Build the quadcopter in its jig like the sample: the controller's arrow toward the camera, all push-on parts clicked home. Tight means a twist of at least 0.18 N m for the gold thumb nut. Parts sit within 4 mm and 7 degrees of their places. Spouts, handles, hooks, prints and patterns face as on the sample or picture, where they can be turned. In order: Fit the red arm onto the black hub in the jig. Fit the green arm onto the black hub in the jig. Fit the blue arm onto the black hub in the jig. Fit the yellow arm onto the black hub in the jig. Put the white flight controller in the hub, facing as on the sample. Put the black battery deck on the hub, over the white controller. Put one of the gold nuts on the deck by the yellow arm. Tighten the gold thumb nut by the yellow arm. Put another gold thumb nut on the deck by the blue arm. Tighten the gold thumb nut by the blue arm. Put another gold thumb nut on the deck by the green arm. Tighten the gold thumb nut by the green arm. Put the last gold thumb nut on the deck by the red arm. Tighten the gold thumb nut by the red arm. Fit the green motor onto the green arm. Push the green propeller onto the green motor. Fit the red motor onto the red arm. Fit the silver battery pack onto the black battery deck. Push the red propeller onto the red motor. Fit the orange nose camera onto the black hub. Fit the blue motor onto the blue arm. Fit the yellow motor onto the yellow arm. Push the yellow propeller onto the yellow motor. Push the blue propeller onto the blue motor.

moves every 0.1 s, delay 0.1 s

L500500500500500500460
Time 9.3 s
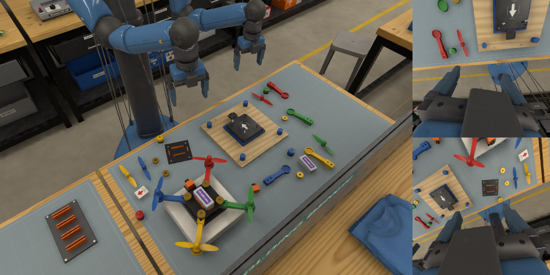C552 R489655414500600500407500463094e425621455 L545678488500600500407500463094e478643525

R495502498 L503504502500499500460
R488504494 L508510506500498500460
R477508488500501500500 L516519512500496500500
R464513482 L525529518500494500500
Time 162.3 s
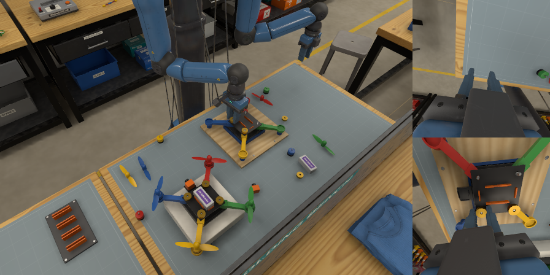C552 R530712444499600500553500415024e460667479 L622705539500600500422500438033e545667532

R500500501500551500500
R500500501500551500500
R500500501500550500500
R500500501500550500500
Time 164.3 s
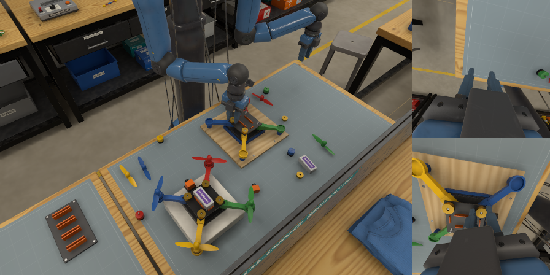C552 R530712444500600500419500559024e460667479 L622705539500600500422500438033e545667532

R500500501500518500500
R500500501500518500500
R500500501500518499500
R500500501500518500500
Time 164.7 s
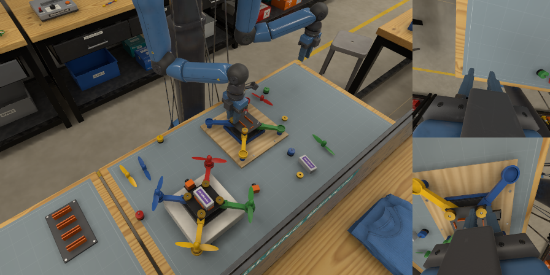C552 R530712444500600500438500578025e460667479 L622705539500600500422500438033e545667532

R500500500500514500500
R499500500500509500500
R499500500500507500500
R499500500500506500500
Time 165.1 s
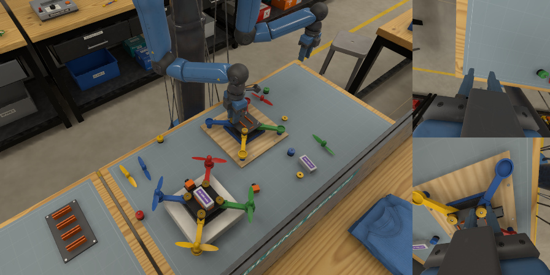C552 R530712444500600500450500587024e460667479 L622705539500600500422500438033e545667532

R499500501500506500500
R500500501500507500500
R500500501500511500500
R499500500500515500500
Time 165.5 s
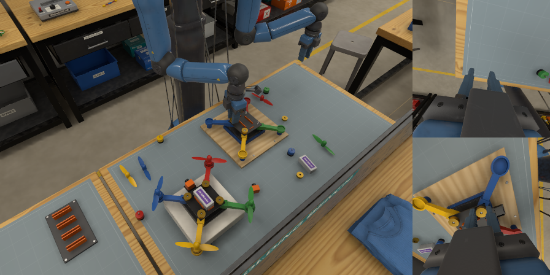C552 R531712444500600500462500593024e460667479 L622705539500600500422500438033e545667532

R499500500500517500500
R499500501500518500500
R500500501500518500500
R500499501500518500500
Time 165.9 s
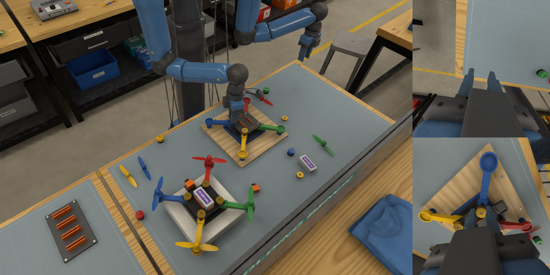C552 R530712444500600500487500599023e460667479 L622705539500600500422500438033e545667532

R500499501500518500500
R500499501500518500500
R500499501500514500500
R500500501500510500500
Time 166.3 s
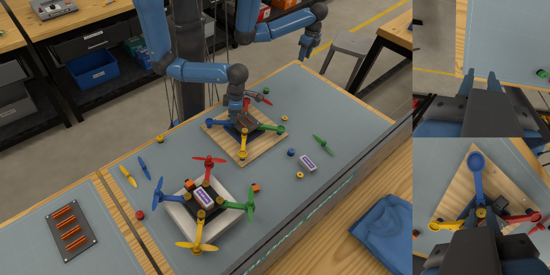C552 R530712444500600500510500600023e460667479 L622705539500600500422500438033e545667532

R500500500500498500500
hold
hold
hold
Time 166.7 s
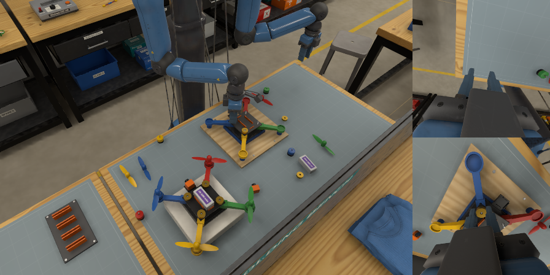C552 R530712444500600500508500600023e460667479 L622705539500600500422500438033e545667532

hold
R500500501500511500500
R500500501500520500500
R500500501500515500500
hold
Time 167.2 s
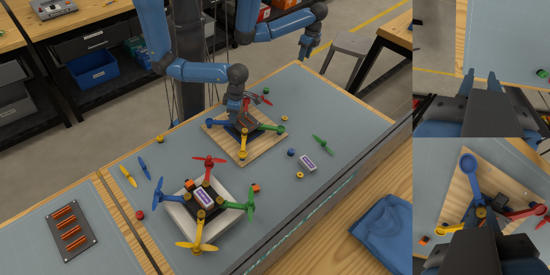C552 R530712444500600500524500597024e460667479 L622705539500600500422500438033e545667532

hold
R500500501500502500513
hold
hold
hold
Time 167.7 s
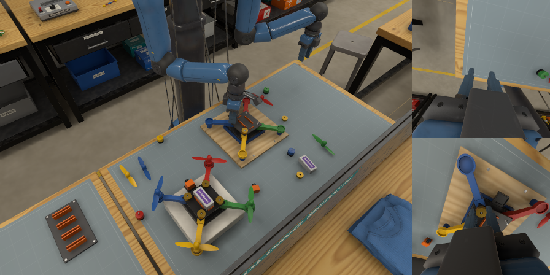C552 R530712444500600500526500597032e460667479 L622705539500600500422500438033e545667532

R500498500
R500493499
R500487499
R499485500
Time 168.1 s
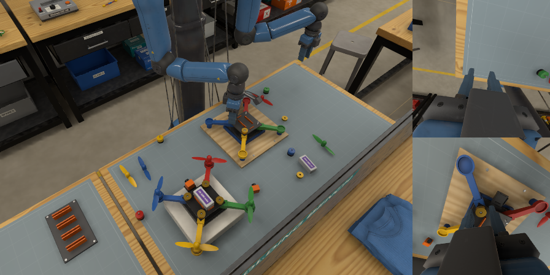C552 R530710444500600500527500596037e460667479 L622705539500600500422500438033e545667532

R499486501
R500491500
hold
R500500500
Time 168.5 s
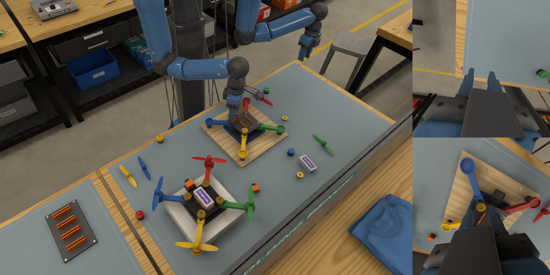C552 R530705444500600500527500596037e461667479 L622705539500600500422500438033e545667532

hold
hold
B500500506
B500500517
B501500530
